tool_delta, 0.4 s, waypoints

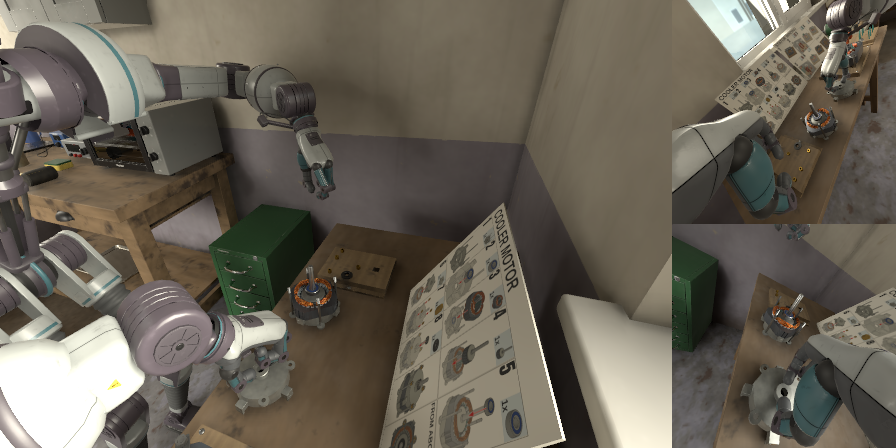R -152 499 338, -3 100 -3, 70 4 71, 11, tips 24 35 134, 27 78 136, 8 55 80. L -65 342 736, -1 100 0, -55 -1 84, 13, tips 24 -35 133, 26 -82 135, 9 -54 93. Base. Camera 535, -2 51 86, 100 4 0

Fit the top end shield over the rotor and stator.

R505510426500500500489t501510495i501490495m500500501 L500500500500500500497t500498500i500504500m500500499 B500500500
